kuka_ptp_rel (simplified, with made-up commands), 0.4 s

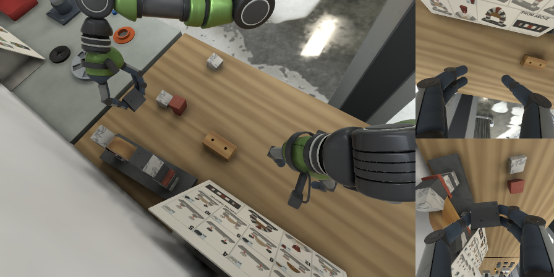R joints 34 33 80 35 -86 152, 626 -477 213, 1 25 -97, -100 -9 -3, 38, tips 0 -27 144, 12 28 146, -12 28 146. L joints -21 24 100 36 -103 141, 530 -32 231, -12 -1 -99, 20 -98 -1, 60, tips 0 39 145, 12 -38 146, -12 -38 147. Torso joints 725. Base. Camera 722 -28 739, -23 -36 -91, -66 74 -13

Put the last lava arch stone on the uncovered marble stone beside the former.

R: PTP_REL {A1 -7.23, A2 11.05, A3 -16.97, A4 -8.84, A5 9.42, A6 -4.62}
R: GRIP(23.4)
L: PTP_REL {A1 -0.04, A2 -0.06, A3 0.17, A4 -0.02, A5 -0.05, A6 0.07}
L: GRIP(60.0)
